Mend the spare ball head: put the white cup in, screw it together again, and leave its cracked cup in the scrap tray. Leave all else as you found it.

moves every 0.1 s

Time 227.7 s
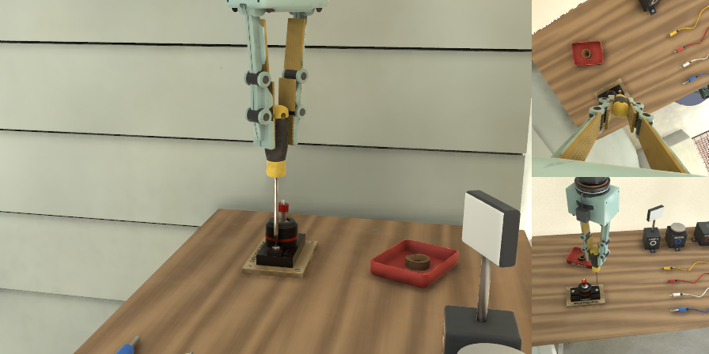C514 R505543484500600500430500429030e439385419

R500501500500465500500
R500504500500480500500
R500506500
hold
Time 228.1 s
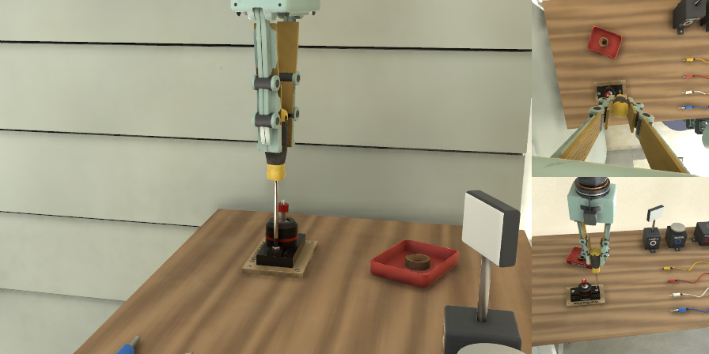C514 R505544484500600500457500410030e440385420

R500501500500500500500
R500501500
hold
R500502500500505500500
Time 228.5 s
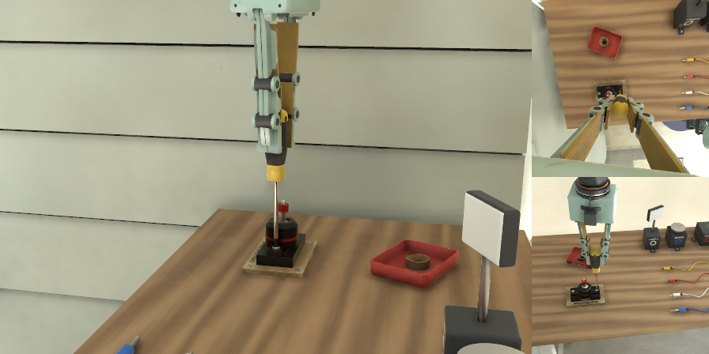C514 R505544484500600500456500410030e440385420

R500502500500521500500
R500502500500535500500
R500502500500540500500
R500502500500541500500
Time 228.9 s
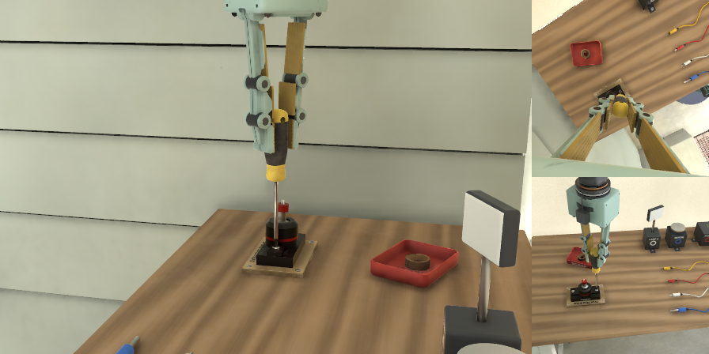C514 R505544484500600500419500442030e440385420

R500502500500541500500
R500502500500541500500
R501501500500542500500
R501501501500541500500
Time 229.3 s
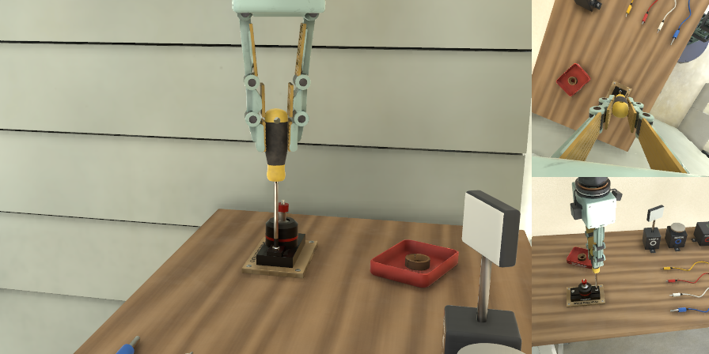C514 R505544484500600500400500492030e440385419

R500501500500541500500
R500501500500541500500
R500501500500541500500
R501501500500540500500
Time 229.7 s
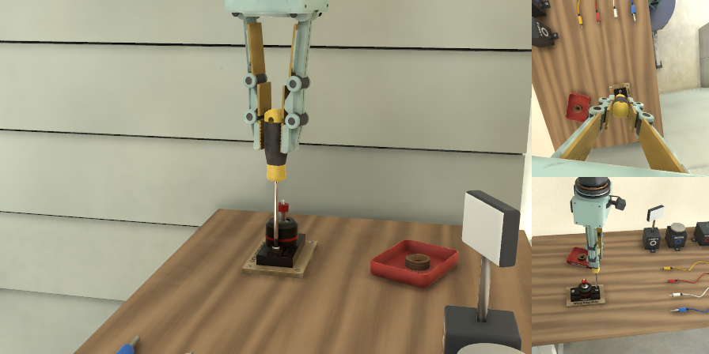C514 R505544485500600500418500557030e440385420

R501501500500540500500
R501501500500541500500
R501501500500541500500
R500501500499540500500
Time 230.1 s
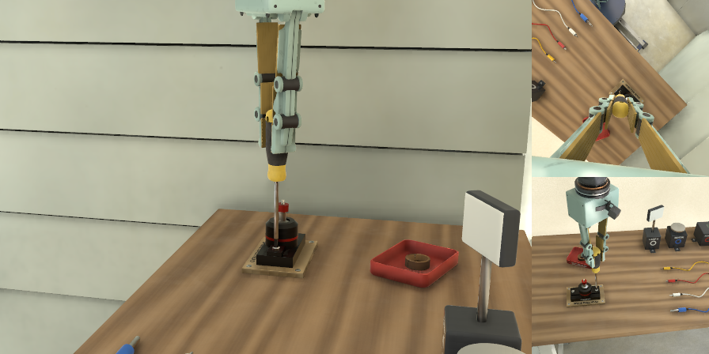C514 R505544485500600501459499591030e440385420

R500501500500540500500
R500501500500540500500
R500501499500540500500
R501501500499540500500
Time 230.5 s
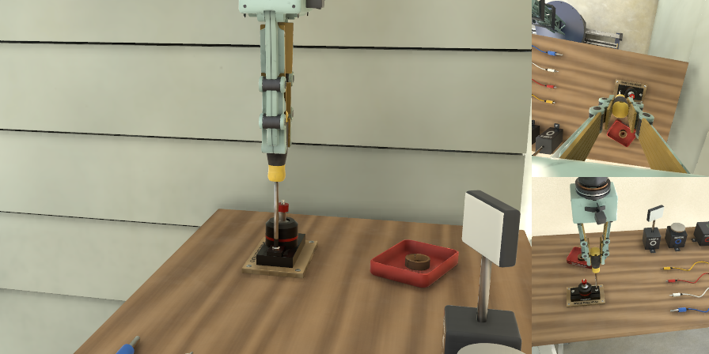C514 R505544484500600501526499597030e440385419

R501501499499540500500
R500501499500540500500
R500501499500540500500
R500501500499540500500
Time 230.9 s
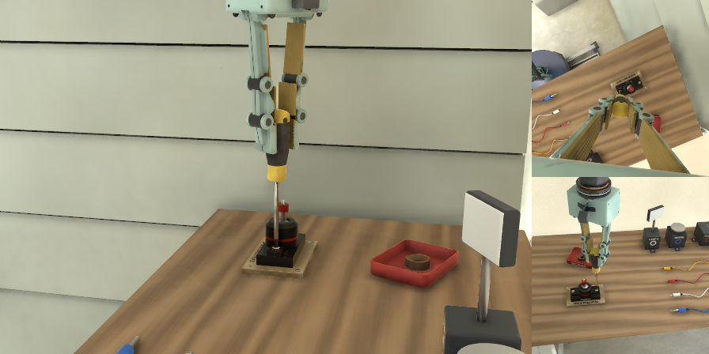C514 R505544484500600501572499570030e440385419

R500501500499540500500
R499501499500541500500
R500501499500541500500
R500501500499540501500
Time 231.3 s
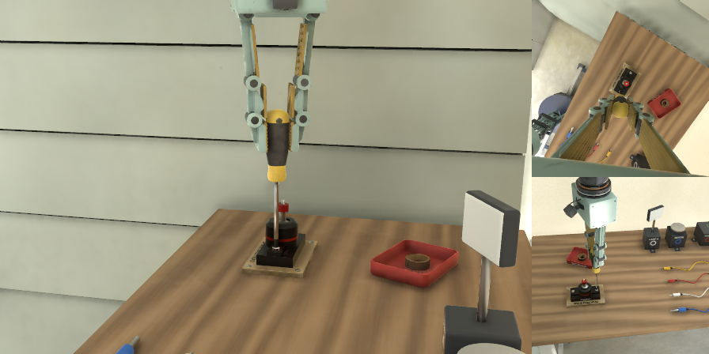C514 R505544484500600501600500508030e440385419

R500501500499540500500
R500501499500540500500
R500500499500532500500
R500496500500516500500
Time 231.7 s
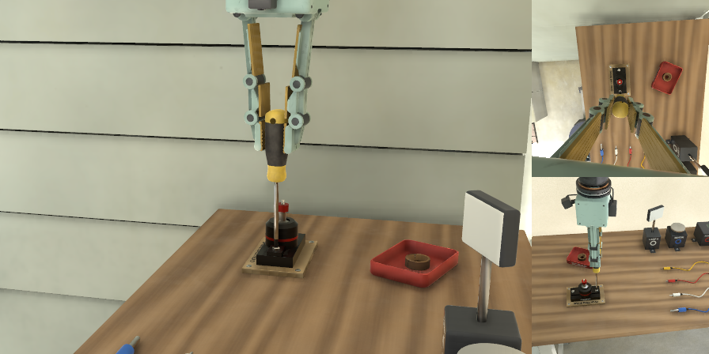C514 R505544484500600501591500458030e440385419

R500494500499496500500
R500495500499476500500
R500500501500464500500
R500501501500460500500
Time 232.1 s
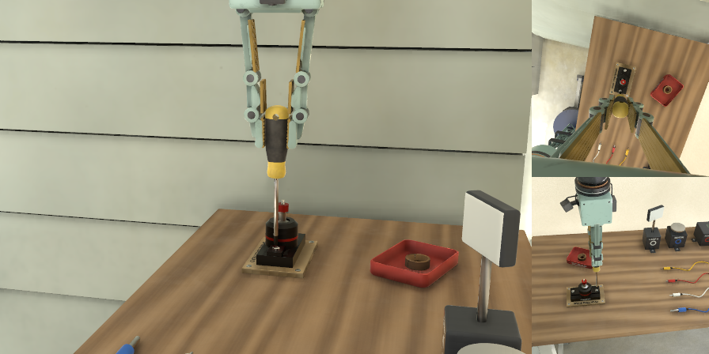C514 R505543484500600500600500494030e439385419

R500500500500460500500
R500499500500460500500
R500499500500460500500
R500499500500460500500
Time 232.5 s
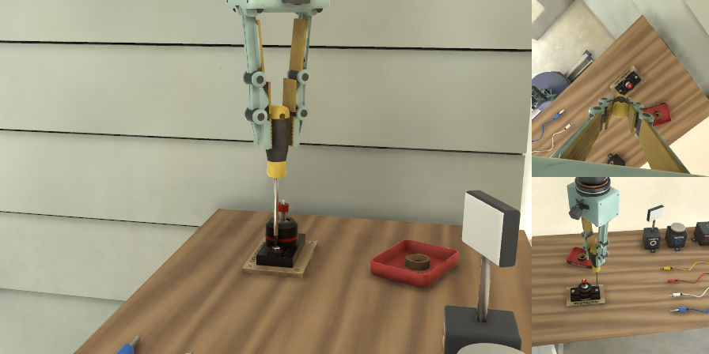C514 R505543484500600500585500553030e439385419

R501500501500460500500
R500500501500460500500
R500500500500460500500
R500500500500460500500
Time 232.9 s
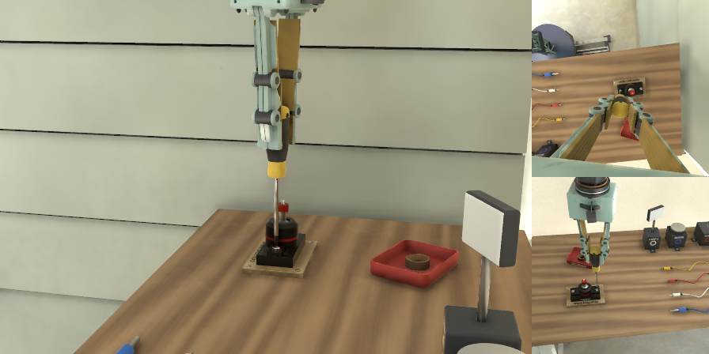C514 R505543484500600500539500592030e439385419

R500500500500460500500
R500500500500460500500
R500499500500460500500
R500499500500460500500
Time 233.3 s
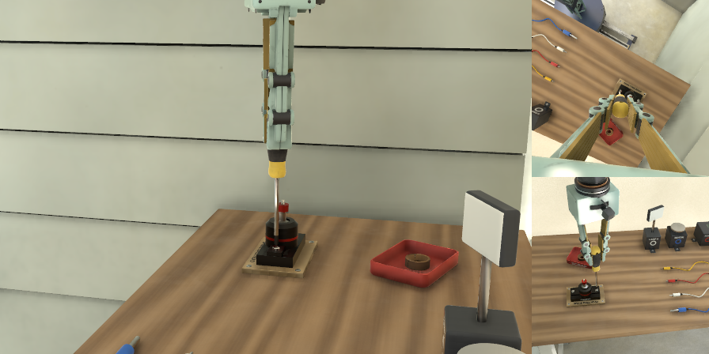C514 R505543484500600500480500598030e439385419

R500500500500460500500
R499500500500460500500
R499500500500460500500
R500500500500460500500
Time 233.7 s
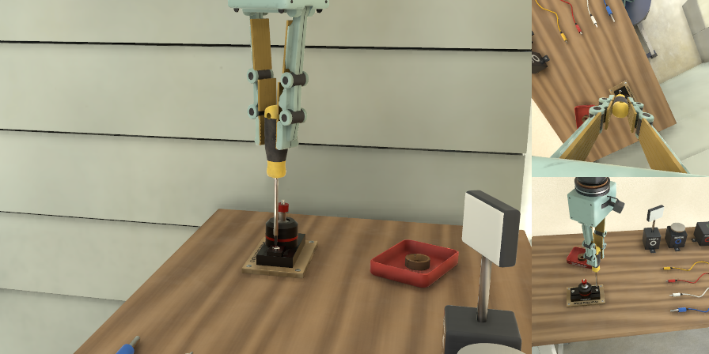C514 R505543484500600500427500568030e439385419

R500500500500460500500
R500500500500460500500
R500499500500460499500
R500499500500459500500
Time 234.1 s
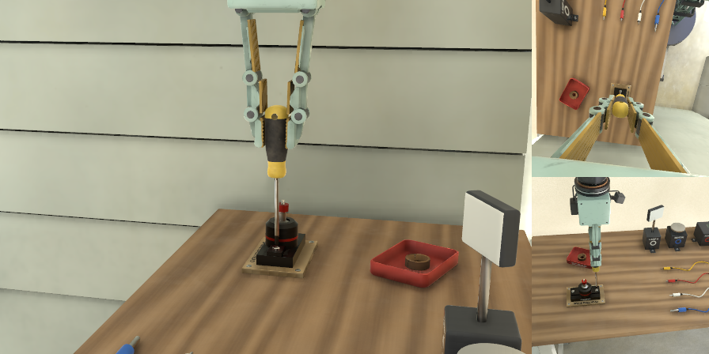C514 R505543484500600500401500514030e439385419

R499500500500459500500
R500500500500460500500
R500500500500460500500
R500499500500460500500
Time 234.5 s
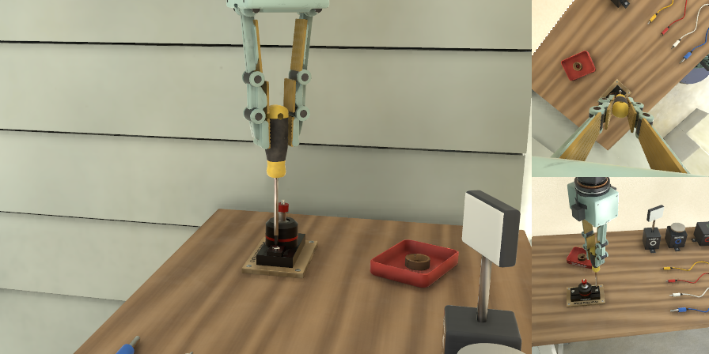C514 R505543484500600500411500454030e439385419

R500500500500460500500
R500500499500460500500
R500500499500460500500
R500502500500470500500
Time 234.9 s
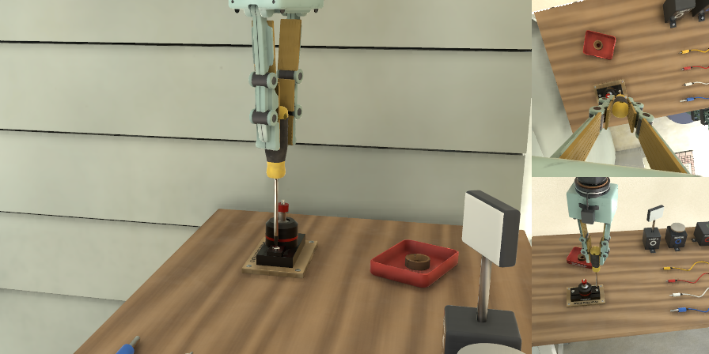C514 R505543484500600500447500415030e439385419

R500505500500487500500
R500506500
hold
R500501500500500500500
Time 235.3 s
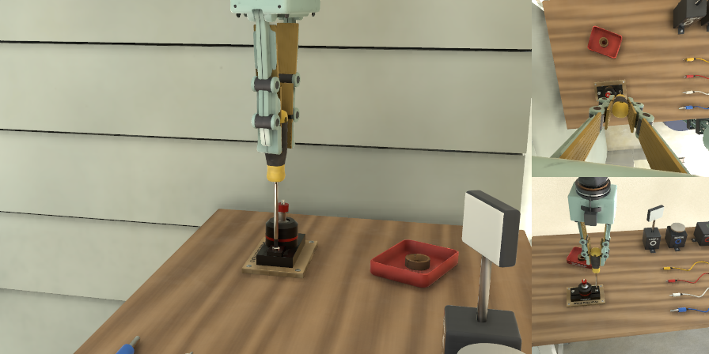C514 R505544484500600500457500410030e440385420

hold
hold
R500501500500511500500
R500502500500527500500
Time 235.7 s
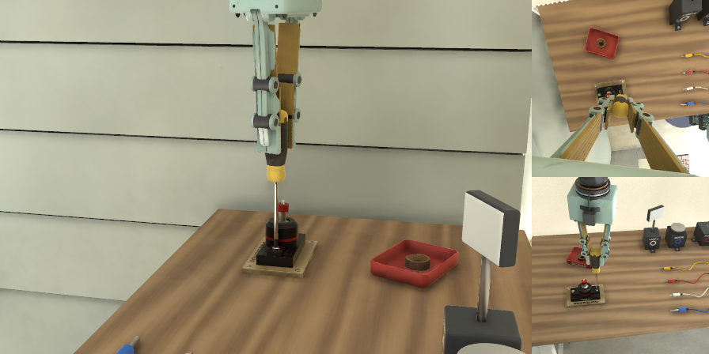C514 R505544484500600500447500415030e440385420

R500502500500537500500
R500502500500540500500
R500501500500541500500
R500501500500541500500
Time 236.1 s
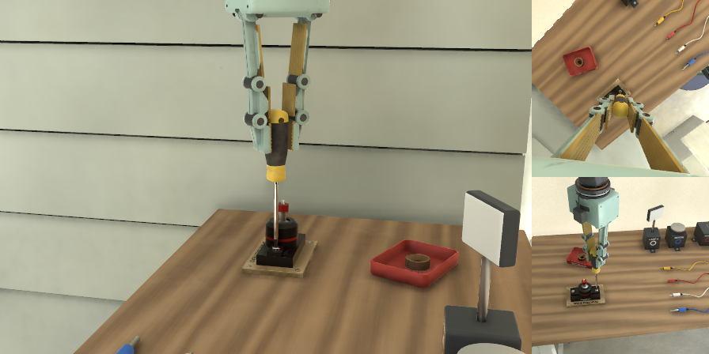C514 R505544484500600500412500453030e440385420

R500501500500541500500
R500501500500540500500
R500501500500540500500
R500501500500540500500
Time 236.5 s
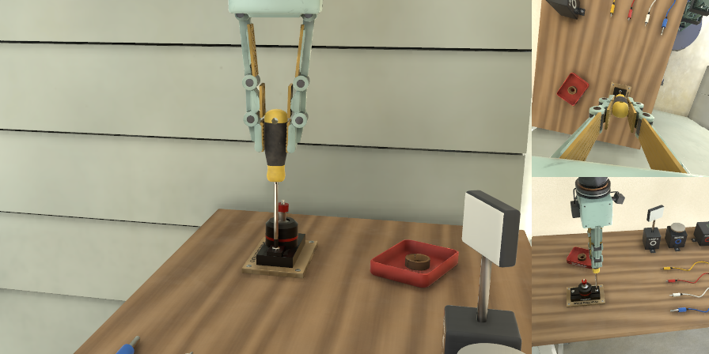C514 R505544484500600501402500519030e440385420

R501501500500538500500
R501501500500531500500
R501501500500524500500
R500501500500521500500
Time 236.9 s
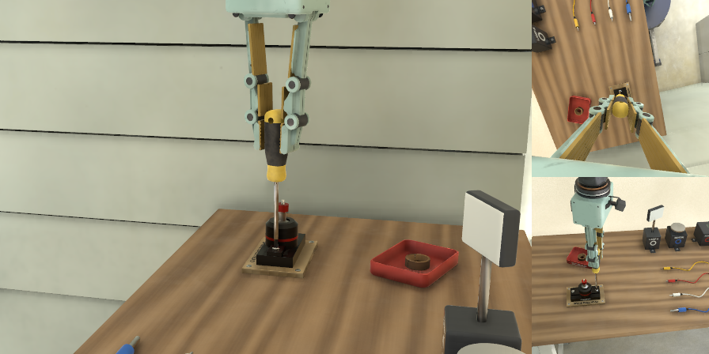C514 R505544484500600501419499559030e440385420

R500501500499520500500
R500501500499520500500
R500501500500521500500
R500501499500521500500
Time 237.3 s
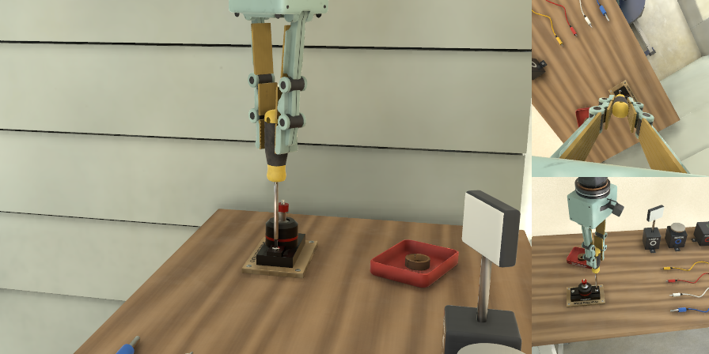C514 R505544484500600501441499581030e440385420

R500501500500521500500
R501501500499521500500
R500501500499521500500
R500501500500521500500
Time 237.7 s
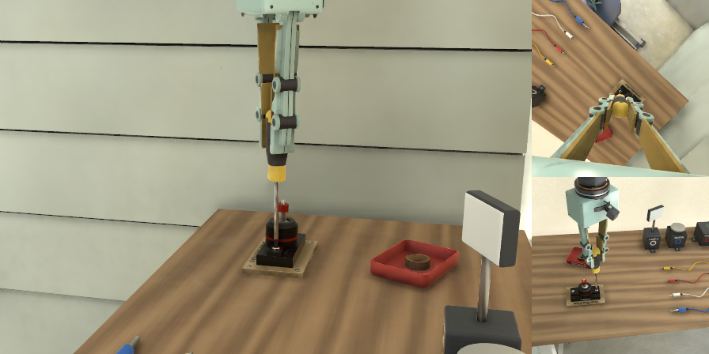C514 R505544485500600500469500595030e440386420

R500501499500520500500
R501501500500515500500
R500501500499510500500
R500501500499508500500
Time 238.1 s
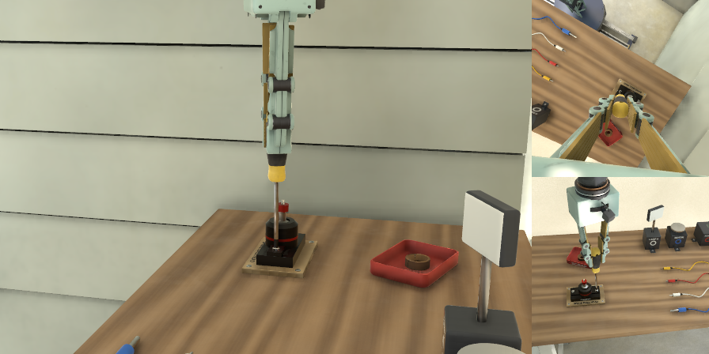C514 R505544485500600500487500599030e440386420

R500501499500508500500
R500501499500508500500
R500501500500508500500
R500501500499508500500
